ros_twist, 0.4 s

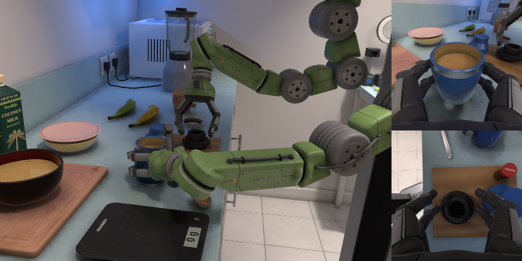R 502 -152 64, 16 43 -89, 93 -36 0, 71, tips 19 -44 146, 18 43 147, -18 44 147, -18 -43 147. L 650 1 51, 25 -93 -27, -96 -26 0, 76, tips 19 46 147, 18 -46 146, -18 -47 147, -18 48 147. Base. Camera 745 843 437, -22 -91 -34, -97 22 4

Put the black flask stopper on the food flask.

right_twist: {linear: {x: 0.001, y: 0.000, z: -0.020}, angular: {x: 0.00, y: 0.00, z: 0.00}}
right_gripper: {position: 0.068}
right_thumb: {thumb_x: 0.000, thumb_y: 0.003, thumb_z: 0.001}
right_index: {index_x: 0.000, index_y: -0.003, index_z: 0.000}
right_middle: {middle_x: 0.000, middle_y: -0.003, middle_z: -0.001}
right_ring: {ring_x: 0.000, ring_y: 0.001, ring_z: 0.000}
left_twist: {linear: {x: 0.000, y: 0.000, z: 0.000}, angular: {x: 0.00, y: 0.00, z: 0.00}}
left_gripper: {position: 0.061}
left_thumb: {thumb_x: 0.000, thumb_y: 0.000, thumb_z: 0.000}
left_index: {index_x: 0.000, index_y: 0.000, index_z: 0.000}
left_middle: {middle_x: 0.000, middle_y: 0.000, middle_z: 0.000}
left_ring: {ring_x: 0.000, ring_y: 0.000, ring_z: 0.000}
cmd_vel: {linear: {x: 0.000, y: 0.000}, angular: {z: 0.000}}
